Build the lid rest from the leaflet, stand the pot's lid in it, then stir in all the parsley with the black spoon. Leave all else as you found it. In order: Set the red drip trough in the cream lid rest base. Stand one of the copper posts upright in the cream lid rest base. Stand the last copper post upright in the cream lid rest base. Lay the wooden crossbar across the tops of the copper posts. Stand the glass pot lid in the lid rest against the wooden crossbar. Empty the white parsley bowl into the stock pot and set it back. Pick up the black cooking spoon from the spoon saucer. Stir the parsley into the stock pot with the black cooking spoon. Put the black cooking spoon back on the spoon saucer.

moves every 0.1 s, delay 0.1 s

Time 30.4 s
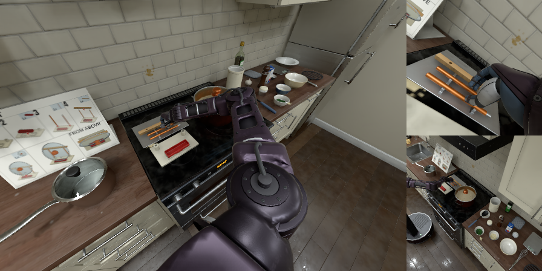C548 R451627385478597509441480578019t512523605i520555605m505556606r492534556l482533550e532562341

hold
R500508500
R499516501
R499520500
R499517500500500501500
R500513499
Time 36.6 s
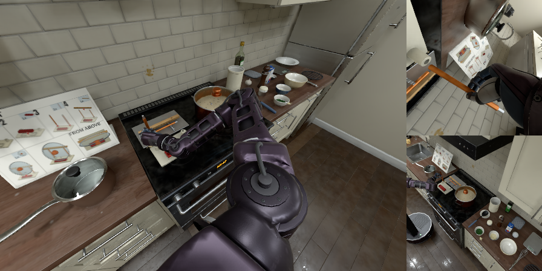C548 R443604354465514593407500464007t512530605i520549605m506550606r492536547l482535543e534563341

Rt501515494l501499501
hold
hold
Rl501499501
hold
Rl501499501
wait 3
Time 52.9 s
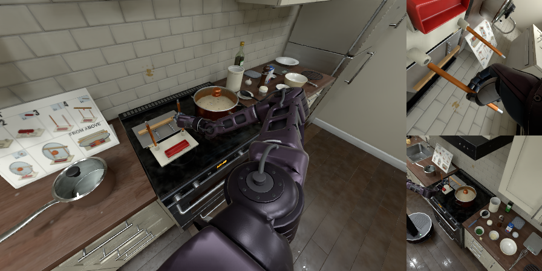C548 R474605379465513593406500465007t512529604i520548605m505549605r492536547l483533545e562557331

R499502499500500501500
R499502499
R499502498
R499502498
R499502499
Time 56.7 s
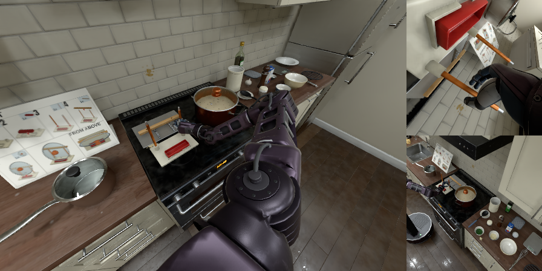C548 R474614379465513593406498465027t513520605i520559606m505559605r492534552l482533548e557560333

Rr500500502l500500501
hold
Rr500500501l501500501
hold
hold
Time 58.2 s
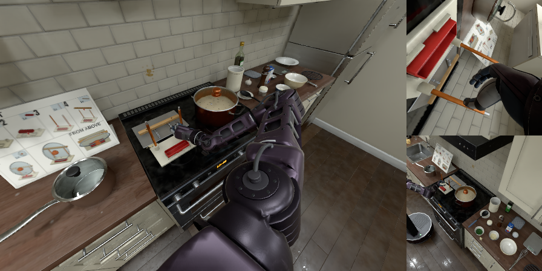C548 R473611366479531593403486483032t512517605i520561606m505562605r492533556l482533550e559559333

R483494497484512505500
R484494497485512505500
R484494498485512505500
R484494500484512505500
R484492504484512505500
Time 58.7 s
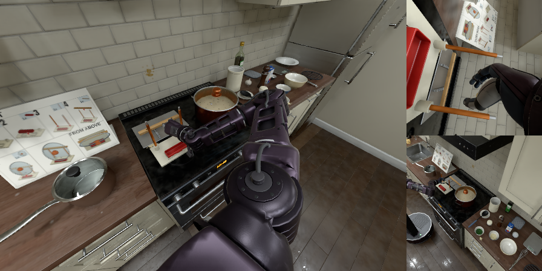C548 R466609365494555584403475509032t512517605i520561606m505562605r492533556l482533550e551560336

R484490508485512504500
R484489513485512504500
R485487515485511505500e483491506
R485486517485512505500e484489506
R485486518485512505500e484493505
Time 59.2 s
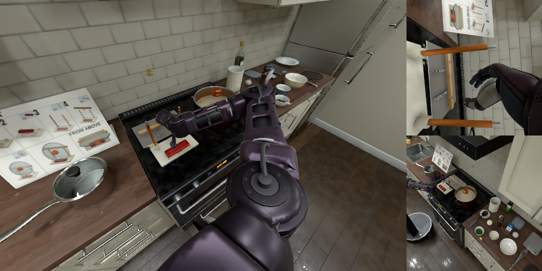C548 R459605371503573568409473533032t512517605i520561606m505562605r492533556l482533550e544558339

R485488519485512505500e484496504
R484490520484512505500e482496504
R482494523484512505500e476493505
R480498525485512505500e474497504
R480500528486512505500e472500503
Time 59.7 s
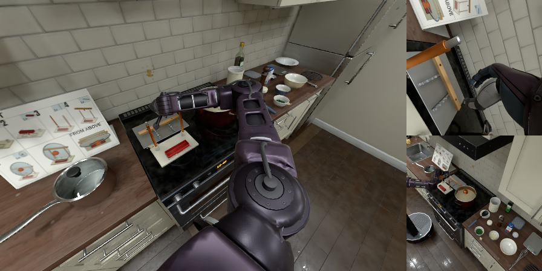C548 R451601381508589544421479558032t512517605i520561606m505562605r492533556l482533550e534556342

R480503529485511505500e467500503
R479505530485511505500
R480508529486511505500
R483523522489510504500
R488540514492507502500
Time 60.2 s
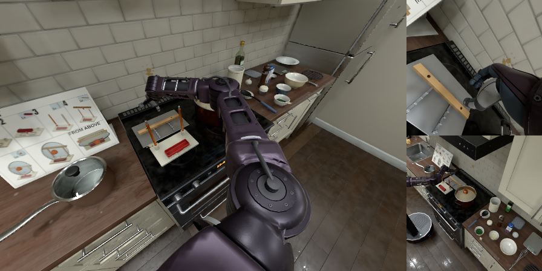C548 R440605396506599516437491577032t512517605i520561606m505562605r492533556l482533550e513556342

R493546505
R497542500
R500533497
R501523497
R500512497
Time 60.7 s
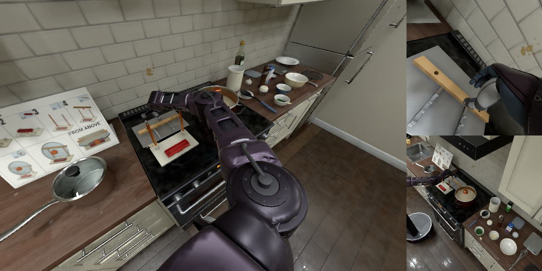C548 R438624397506599513439493579032t512517605i520561606m505562605r492533556l482533550e507565340

hold
hold
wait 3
R501499498
hold
hold
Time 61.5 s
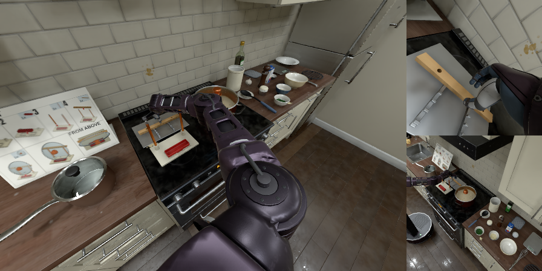C548 R438625397506599513439493579032t512517605i520561606m505562605r492533556l482533550e506566340

hold
R499507502500501501500
R498516504e488507495
R498520504
R498519502
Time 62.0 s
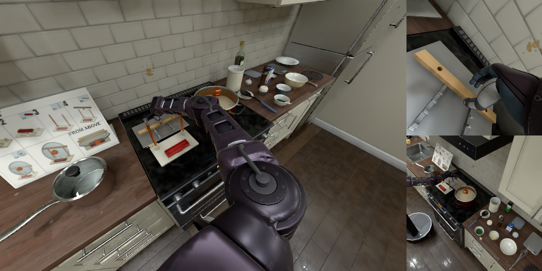C548 R438631399505599513440493580032t512517605i520561606m505562605r492533556l482533550e503569338

R499515500
R500508499
R500503498
hold
hold
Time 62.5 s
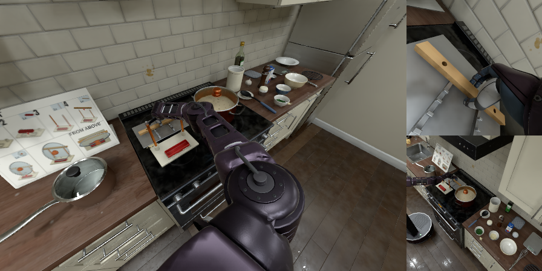C548 R438636399505599513440493580032t512517605i520561606m505562605r492533556l482533550e501572337

hold
Rt500506500i500494500m500495500
hold
Ri500494500
Rt500505500i500493500m500495500
Rt500504500i500493500m500495500
Rt500499500i500499499m500495500
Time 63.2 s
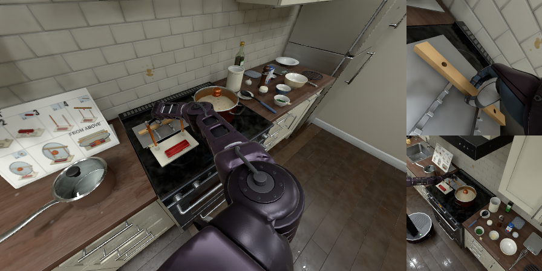C548 R438636399505599513440493580021t512523605i520555606m505557605r492533556l482533550e501572337

Rt500503499i499496499m500499500
Rt501511497i499494498m500498498r500500499
Rt502518495i499491498m500495498r500500497l500500498
Rt502521493i498489496m500493496
R501495498m500492497
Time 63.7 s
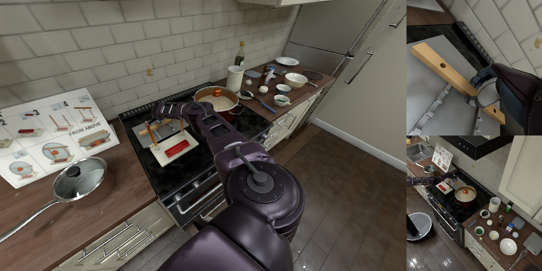C548 R438636399505599513440493580017t512524604i521553606m505554605r492534554l482533549e501572337

R501487498r500500498l501500498
R500475499t503519494r500500498
R500464499r500500498l501500498
R500455499
R501449498r500500498l500500498
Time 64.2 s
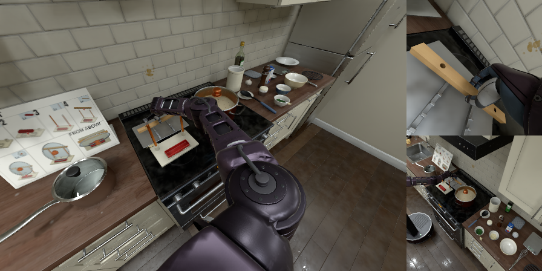C548 R438626399505599513440493580017t512524604i520553606m505554605r492533551l483533546e505565339

R501447496e512473506
R503446493499499500500e512473506
R507449487r500501498l500501499e519473505
R513452479499499499500e524478505
R517457472e529483503
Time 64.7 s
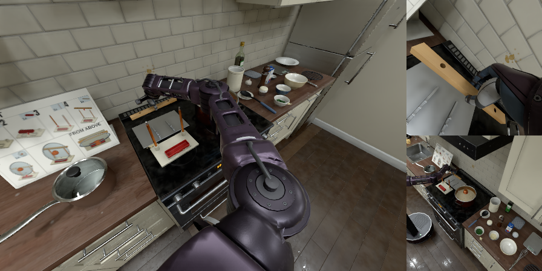C548 R439602397505599512439493579017t512524604i520553606m505554605r492533549l482533544e511555342

R519460468499500499500e531484501
R522466464499500499500
R525472460r499501499l500501499
R526483460499499499500
R524493464e528495497
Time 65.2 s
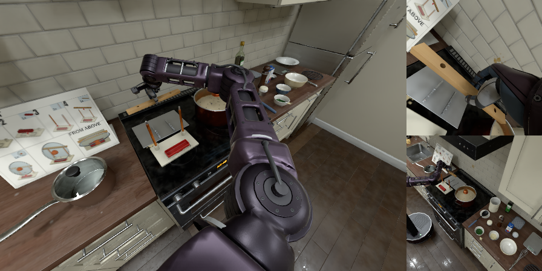C548 R449583381506599512439494579017t512524604i520553606m505554605r492534548l482534544e527547342

R521500470e525493496
R515502477
R509503485
R504501493t503519494i499489497r500501500
hold
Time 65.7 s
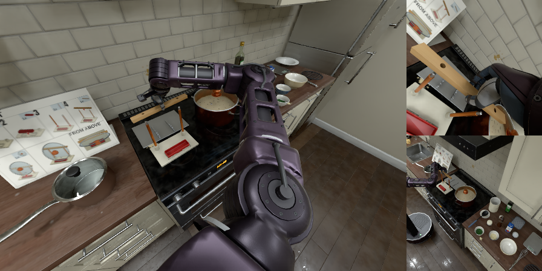C548 R458583368506599511438495578017t512524604i520553606m505554605r491535547l482535543e538545341

hold
hold
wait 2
R499500498
hold
hold
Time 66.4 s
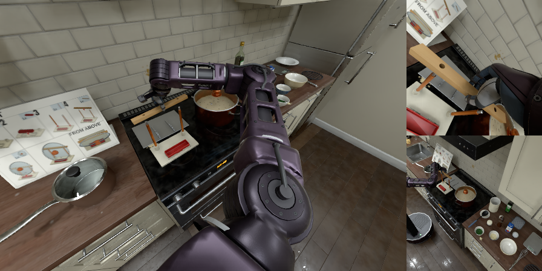C548 R458583367507599511438495578017t512524604i521553606m505554605r491536547l482535543e538545341

hold
Rt503519494l501499501
hold
hold
Rl501499501
hold
Rl501499501
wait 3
R499500499500502500500
R499502500499505501500
R499504501499506502500
R499505500e500499500
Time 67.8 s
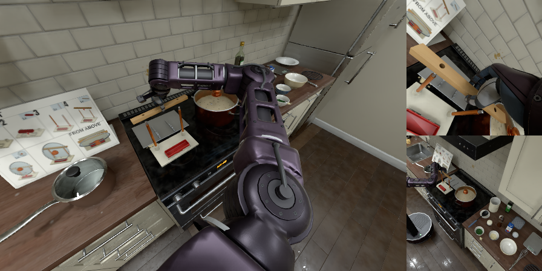C548 R458583368506599510441496580017t512524604i521553606m505554605r491536548l483533544e537546341

R500506499e502495499
R500506498e502496499
R500505498e501502500
R500504499
R500505499
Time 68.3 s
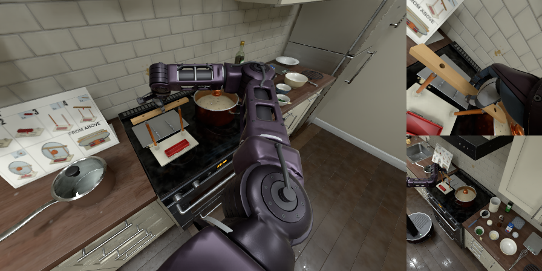C548 R458587368505599510443495582017t512524604i521553606m505554605r491536548l483533544e537545341

R500505499
R499504499
R500504498
R500504498
R500504498
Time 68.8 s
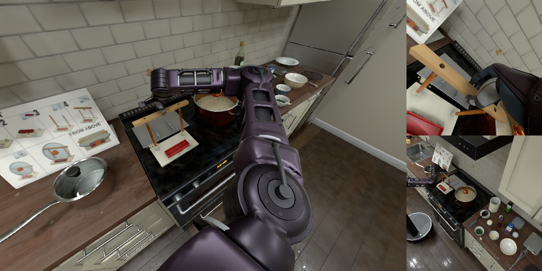C548 R458590368505599510443495582017t512524604i521553606m505554605r491536548l483533544e537546341

R500505499
R500506499
R500505499
R499504498
R499504498
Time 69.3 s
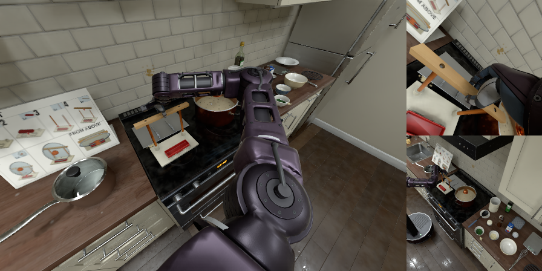C548 R458592368505599510443495582017t512524604i521553606m505554605r491536548l483533544e537547341

R500504498
R500503499
hold
hold
R500499499
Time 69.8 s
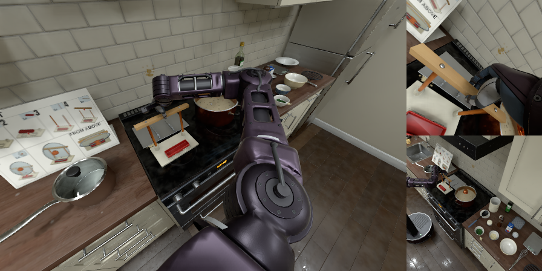C548 R458594368505599510443495582017t512524604i521553606m505554605r491536548l483533544e537548341

hold
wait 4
Rt501510498i499494499m500496499l500499501
Rt501500500i500499500m500499500l500500501
Rt500498500i500502500m500502500l500501500
Rt500496500i500504500m500504500l500501500
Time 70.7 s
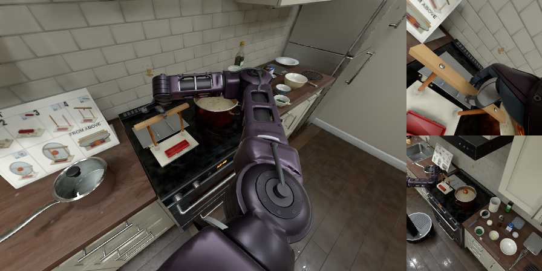C548 R458593368505599510443495582018t512523605i521553606m506554605r491536548l482533545e537548341

Rt500491500i500513499m500511500r500500501l500500501
Ri499512499r500499504
Rt500495500i499508499m500506500r500499503
Ri499502500m500501500r500497504l500500501
Ri500499500r500498503l500500501
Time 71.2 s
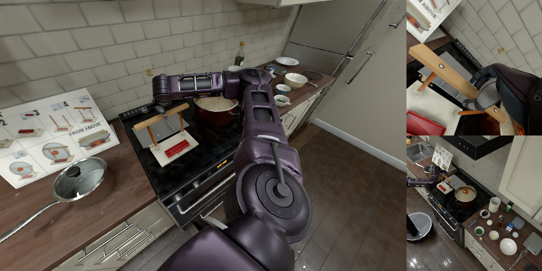C548 R458593368505599510443495582039t512514605i520565605m506565605r492535550l482533546e537548341

Ri500499500l500500501
Rr500500502l500500501
Rl501500501
Rl501500501
Rr500501501l500500501
Rl500500501
R500498498t500495500i500505500m500506500r500501501l500500501
R502487496t500483500i500517500m500518500r500500501l500500501
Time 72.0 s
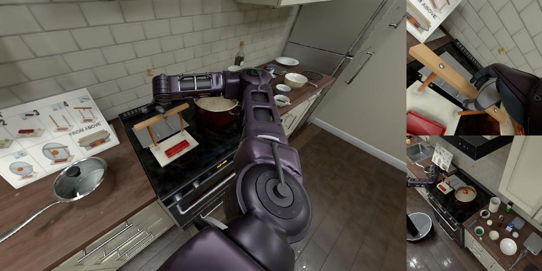C548 R458593368505599510443495582039t512513605i520565605m506565605r492534555l482533548e537548341

R502475494500499500500t500476498i500524499m500525500l500500502
R491471499499493500500
R477475506497486501500
R465486514496482501500
R460497518496480501500
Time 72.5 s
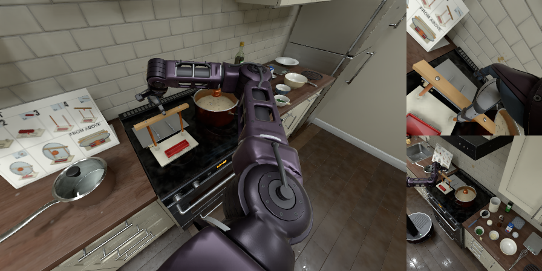C548 R452583369504600507433497574081t512490603i520589604m506589605r492534556l482533550e535545341

R459504520497480501500
R459505520497480502500
R464504517497482502500
R469504514497485501500e464502497
R476503511498489501500
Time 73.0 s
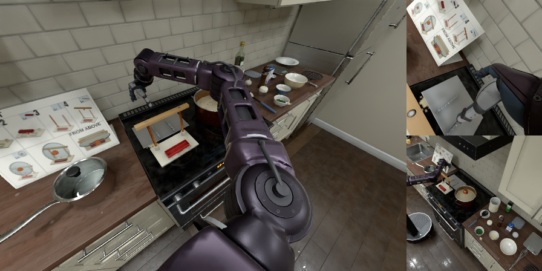C548 R432584379500600500411500546081t512490603i520589604m506590605r492534556l482533550e514546342

R484502507499492501500
R492501503
hold
R500499498501500500500
hold
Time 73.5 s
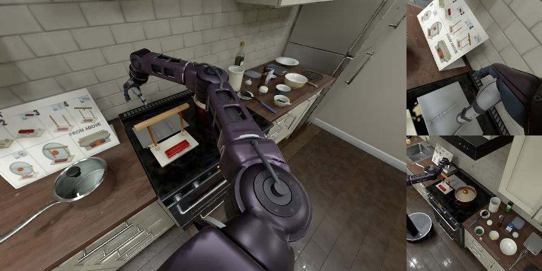C548 R427585382500600499408500540081t512490603i520589604m506590605r492534556l482533550e507547341

hold
hold
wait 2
B500499500
B498494499
B494487498
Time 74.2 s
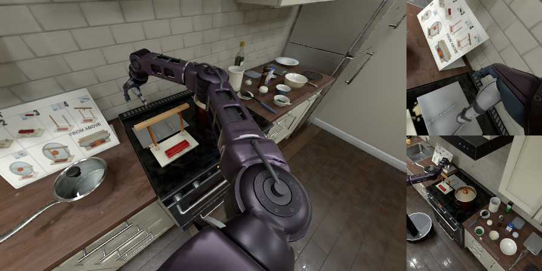C548 R427585382500600500408500540081t512490603i520589604m506590605r492534556l482533550e507547341

B489477496
B486469494
B483461493
B479455492
B476449492
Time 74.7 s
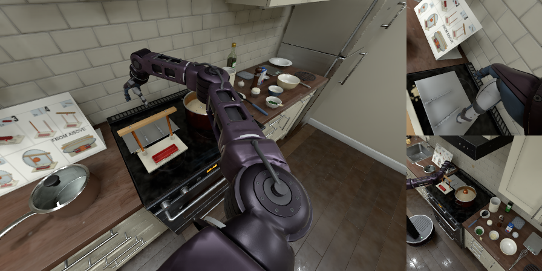C548 R428585382500600500408500540081t512490603i520589604m506590605r492534556l482533550e508547341

B475445491
B474442490
B473441489
B473440489
B473440490
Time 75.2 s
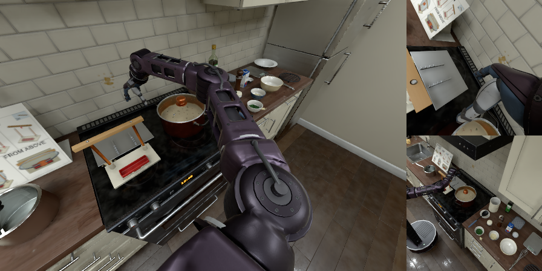C548 R428585382500600500408500540081t512490603i520589604m506590605r492534556l482533550e508547341

B475444491
B476447491
B478452492
B481458493
B484465494
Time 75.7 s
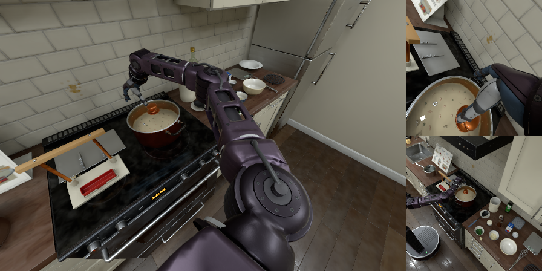C548 R427585381500600500408500540081t512490603i520589604m506590605r492534556l482533550e504546340

B488473495
B492482497
B496491498
hold
hold
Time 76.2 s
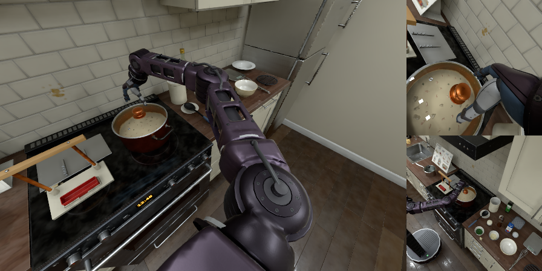C548 R427585381500600500408500540081t512490603i520589604m506590605r492534556l482533550e506546341

hold
hold
hold
hold
hold
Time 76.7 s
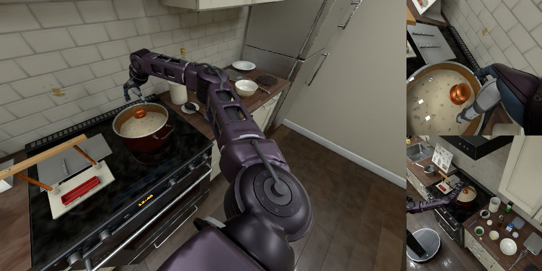C548 R427585382500600500408500540081t512490603i520589604m506590605r492534556l482533550e507547341

hold
hold
hold
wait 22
R504499496
R506499494
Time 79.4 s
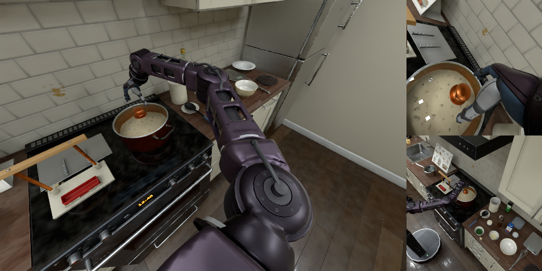C548 R427585381500600500408500540081t512490603i520589604m506590605r492534556l482533550e507547341

R505498494
hold
hold
hold
hold
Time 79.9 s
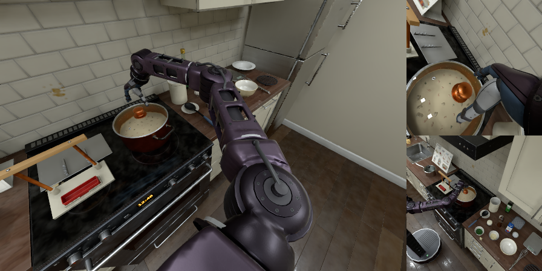C548 R429585380500600500408500540081t512490603i520589604m506590605r492534556l482533550e510546342

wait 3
Ri499500500
Rm499500500r500499505l501500501
Ri498500500r499504527l502497514
Ri498500500m498500500r497529545l499512535
Rr497552540l494541538
Rr498552521l491554523
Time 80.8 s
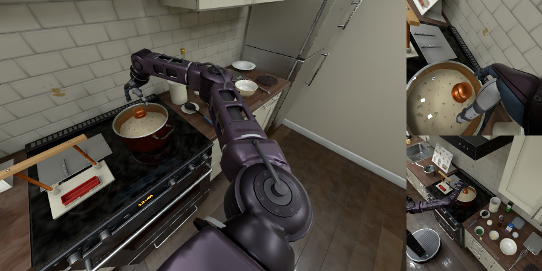C548 R429585380500600500408500540081t512490603i519589604m505590605r491536581l483530565e510546342

Rr501529504l495545503
Rr501512499l500520495
Rr500506499l501508496
Rr500505499
hold
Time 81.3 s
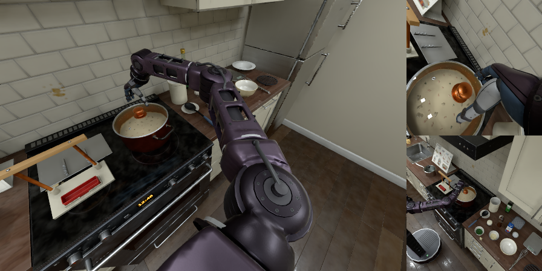C548 R429585380500600500408500540081t512489603i518589604m503590605r489588603l477585587e510546342

hold
hold
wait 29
R495507501t500511502i500490501m500489500r500489500l500492504
R490515504i500488501m500488500r500488500
R486525505i500494501
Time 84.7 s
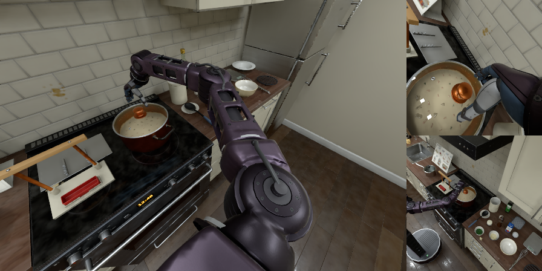C548 R428587381500600500408500540078t512494604i518584605m504585605r490585602l476584588e509547342

R487529504i500497500l500499501
R492529502t500508501i500497501l500499501
R497525501501500500500t500501500i500498500
R500518499t501508500i500498500m500497500
R501511498t500497499i500501499m500499500
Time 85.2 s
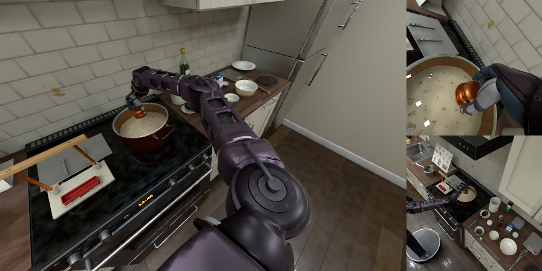C548 R423601383500600500408500540061t512503605i518577606m504578605r490578602l476579590e502554340

R500505498t500505500i500498500m500498500
R500501499t500495500i500501500m500501500
Rt500497500
hold
Rm500501500
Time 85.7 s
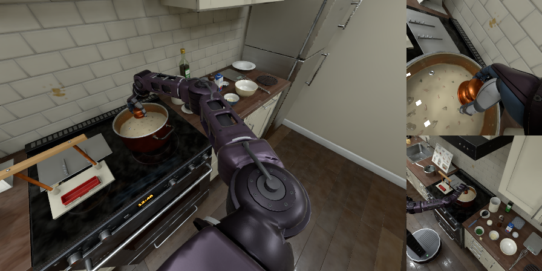C548 R423603383500600500408500540063t513502605i518577606m504577605r490578602l476579590e502555340

hold
hold
hold
R501498498
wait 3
Rt500503500i500497500m500495500r500495500l501497501
hold
Rt500503500m500495500r500495500l501492501
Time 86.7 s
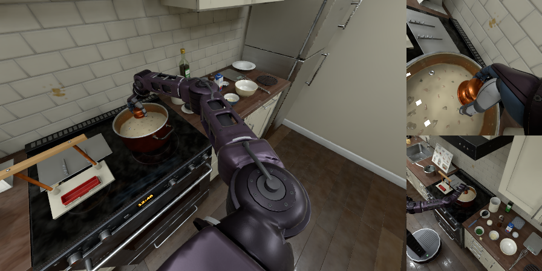C548 R424603383500600500408500540059t513503605i518575606m504574605r490575602l477577591e502555340

Rt500503500i500497500m500495500r500495500l500493501
Rt500503500i500497500m500495500r500495500l500494500
Rt500503500i500497500m500495500r500495500l500495500
Rt500503500i500497500m500495500r500495500l500495500
Rt500503500i500497500m500495500r500495500l500495500
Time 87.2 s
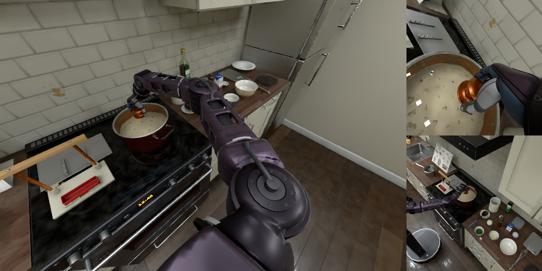C548 R424603383500600500408500540050t513507605i518572606m504567605r490568602l477567592e502555340

Rt500504500i500496500m500495500r500495500l500495500
R500499498m500495500r500495500l500495500
Rt500504500i500496500m500495500r500495500l500495500
Rt500504500i500495500m500499500r500495500l500495500
Rt500505500i500495500r500495500l500495500
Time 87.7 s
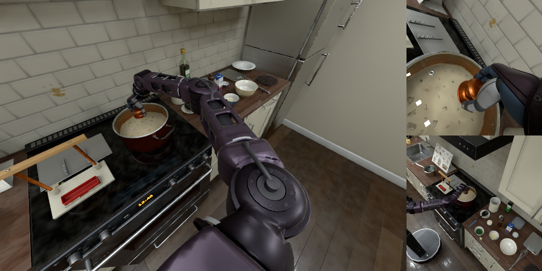C548 R424603383500600500408500540039t513512605i518566606m504562606r490560602l477560592e502555340

Rt500505500i500494500r500495500l500495500
Rt500505500i500494500r500495500l500495500
Rt500502500i500498500m500499500r500499500l500499500
Rt501515496i500492498m500495498l500503500
Rt502530490i500484495m500491497
Rt504538484i499479493m500489496
